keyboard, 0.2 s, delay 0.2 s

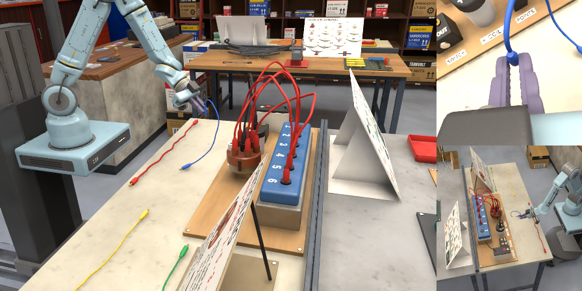R -64 413 1164, 63 62 -46, -59 0 -81, 10. Base. Camera 575, -1 43 90, 100 3 0

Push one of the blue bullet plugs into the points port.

> d34 f13 s30 x10
